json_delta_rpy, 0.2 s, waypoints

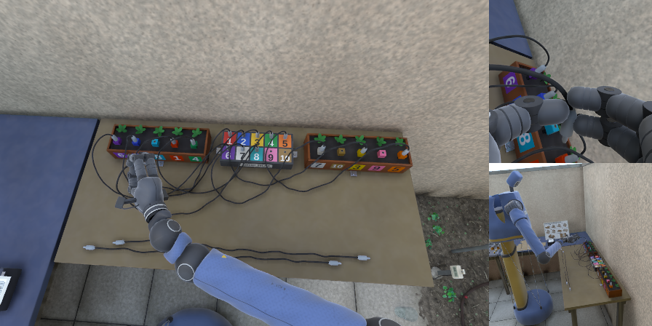R 733 63 219, 81 54 -21, 48 -43 77, 0, tips 0 -13 158, 15 6 158, -15 13 161. Base. Camera 423 -278 927, 40 2 -91, 2 -100 -1

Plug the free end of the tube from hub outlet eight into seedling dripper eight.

{"arm": {"position": {"x": 95.8, "y": 0.1, "z": -13.7}, "rotation": {"roll": 38.8, "pitch": 12.7, "yaw": -24.8}, "thumb": {"thumb_x": 0.0, "thumb_y": 13.9, "thumb_z": -9.1}, "index": {"index_x": 0.0, "index_y": -7.8, "index_z": -5.0}, "middle": {"middle_x": 0.0, "middle_y": -14.9, "middle_z": -7.3}}, "base": {"forward": 0.0, "left": 0.1, "turn_left": 0.0}}
